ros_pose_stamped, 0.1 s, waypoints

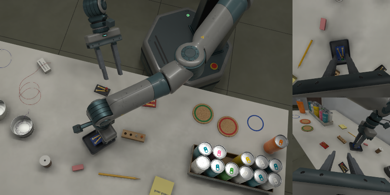R 650 357 126, 1 80 -60, 99 9 14, 49. L 760 548 31, 0 0 -100, 22 -98 0, 34. Camera 856 904 1305, -23 -32 -92, -92 37 10
right_pose: {position: {x: 0.6503, y: 0.3574, z: 0.1259}, orientation: {x: -0.580, y: -0.681, z: -0.343, w: 0.285}}
right_gripper: {position: 0.0487}
left_pose: {position: {x: 0.7599, y: 0.5478, z: 0.0314}, orientation: {x: 0.994, y: 0.111, z: 0.001, w: 0.000}}
left_gripper: {position: 0.0343}

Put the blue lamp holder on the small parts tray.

right_pose: {position: {x: 0.6502, y: 0.3576, z: 0.1259}, orientation: {x: -0.581, y: -0.684, z: -0.340, w: 0.281}}
left_pose: {position: {x: 0.7595, y: 0.5481, z: 0.0187}, orientation: {x: 0.994, y: 0.109, z: -0.002, w: -0.003}}
left_gripper: {position: 0.0304}
